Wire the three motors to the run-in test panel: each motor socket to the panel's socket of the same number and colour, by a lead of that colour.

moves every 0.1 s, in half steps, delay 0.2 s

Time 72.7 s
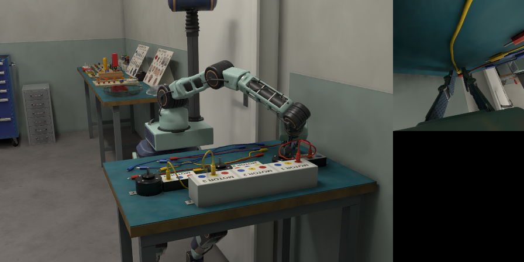C515 R588621640512558580401501514022e521552644

R500500500
R500500500500500500478
hold
hold
hold
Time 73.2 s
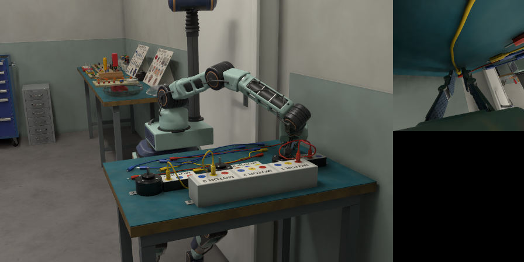C515 R588622640511558581401500514019e522553644

hold
hold
hold
hold
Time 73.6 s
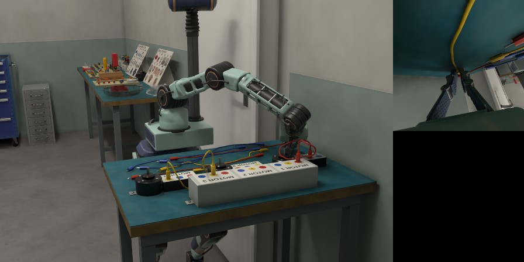C515 R588622640512558581401500514011e522553644

R501488498496500501500
R499476496489500501500
R500458494479500502500
R499448489472498502500
R498440487465498504500
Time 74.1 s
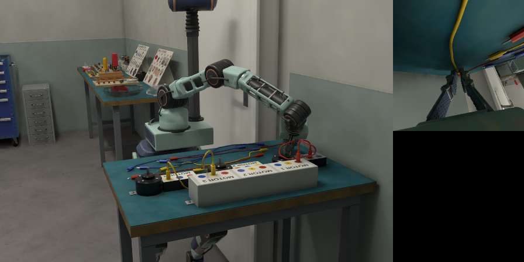C515 R587618639511562577401501514011e521546647

R499442483461498505500
R500444481459498504500
R499446477461498503500
R500450473461498503500
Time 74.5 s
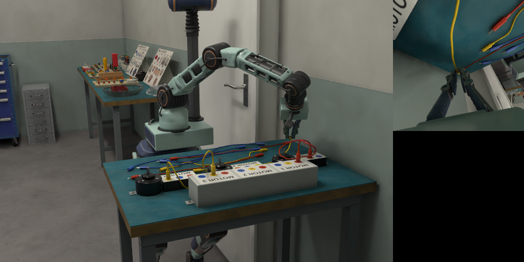C515 R587606636509581558401502512011e519530658

R500456466461498505500
R499460462461496505500
R499468458461498505500
R500474454461498503500
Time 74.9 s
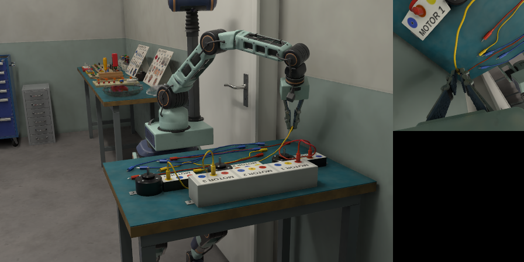C515 R587596630506595532401502510011e518521667

R498480451460498502500
R497490449459498504500
R498496447461498505500
R500502448461498505500
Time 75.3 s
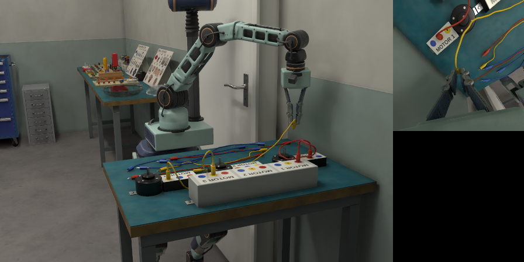C515 R587591619503600503400503507011e518515675

R500506448461496503500
R499512449460496502500
R497522449460498502500
R500532454459498504500
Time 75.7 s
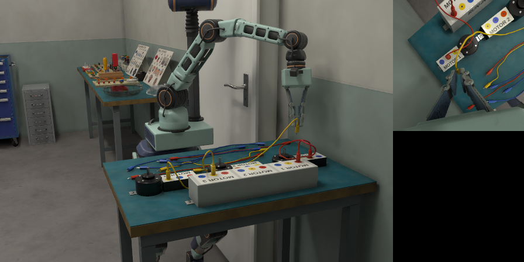C515 R587592608500597474400502505011e518512681

R500538460461498503500
R501546471468498503500
R500546481474498502500
R499536489485500502500
